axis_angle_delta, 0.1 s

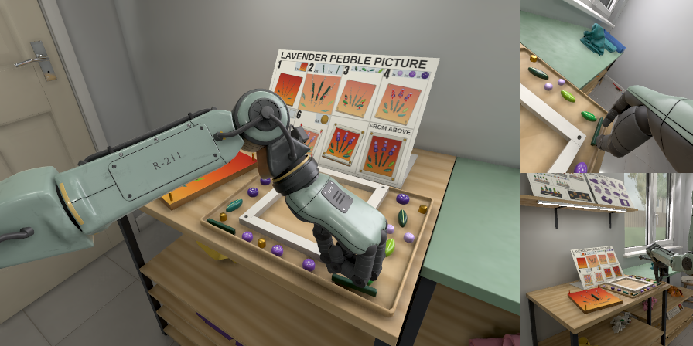R 380 -373 47, 0 -5 -100, -15 -99 5, 9, tips 19 36 149, 21 76 150, 8 52 89, -14 49 79. Base. Camera 50 -395 416, 77 37 -52, 40 -91 -6

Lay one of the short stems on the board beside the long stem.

position: -0.4 -0.5 0.4; rotation: 0.97 -0.12 -0.20 2.6; gripper: 0.9; thumb: 0.0 0.0 0.0; index: 0.0 0.0 0.0; middle: 0.0 0.0 0.0; ring: 0.0 0.0 -0.1
base: 0.0 0.0 0.0
